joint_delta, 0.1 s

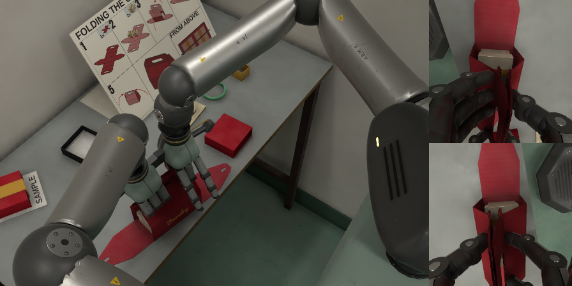R joints 113 25 -121 101 -65 16 -3, 536 -135 110, 1 1 -100, -97 23 -1, 15, tips 0 -21 144, 23 96 135, 0 12 145, -23 94 136. L joints 107 8 -113 87 -58 16 -20, 560 -48 114, 6 -19 -98, 97 -21 10, 11, tips 0 15 144, 23 -17 146, 0 -14 145, -23 -15 145. Torso joints 714. Base. Camera 101 373 1089, 34 -51 -79, -83 -55 0

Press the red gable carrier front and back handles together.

R501501501501499500501515t500495501i500504496m500512501r500504497 L496491498474492534484489t500495498i500504499m500502500r500502500 B500500500
